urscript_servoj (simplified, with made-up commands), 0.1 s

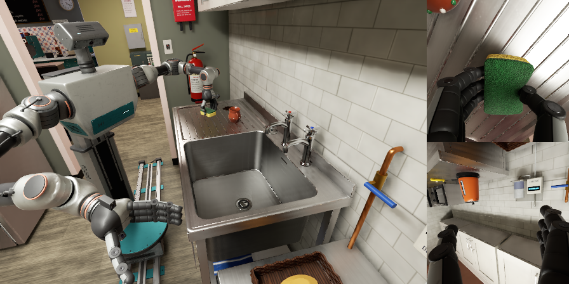R joints 62 71 -58 95 -152 28 145, 748 -483 504, 98 -3 -17, 3 100 0, 126, tips 0 -76 145, 23 74 147, 0 74 147, -23 74 147. L joints 111 96 -115 108 -93 87 -99, 380 529 347, -1 -1 -100, -37 -93 1, 43, tips 0 37 145, 23 -24 147, 0 -24 147, -23 -23 147. Torso joints 716. Base. Camera 988 -668 886, -38 77 -51, 91 41 -6
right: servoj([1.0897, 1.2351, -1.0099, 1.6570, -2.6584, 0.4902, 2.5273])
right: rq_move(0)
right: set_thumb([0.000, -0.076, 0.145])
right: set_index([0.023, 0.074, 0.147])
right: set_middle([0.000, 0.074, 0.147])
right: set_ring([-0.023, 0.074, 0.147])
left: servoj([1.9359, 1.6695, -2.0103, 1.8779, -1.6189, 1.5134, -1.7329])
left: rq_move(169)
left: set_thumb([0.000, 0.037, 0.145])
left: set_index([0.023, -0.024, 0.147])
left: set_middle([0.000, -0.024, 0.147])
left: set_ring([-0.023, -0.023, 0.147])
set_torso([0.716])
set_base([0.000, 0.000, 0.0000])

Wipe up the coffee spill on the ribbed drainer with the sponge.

right: set_thumb([0.000, -0.077, 0.144])
left: servoj([1.9220, 1.6634, -1.9940, 1.7838, -1.6174, 1.5093, -1.6558])
left: rq_move(203)
left: set_thumb([0.000, 0.026, 0.143])
left: set_index([0.023, -0.019, 0.146])
left: set_middle([0.000, -0.019, 0.146])
left: set_ring([-0.023, -0.018, 0.145])
set_base([0.000, 0.000, 0.0001])
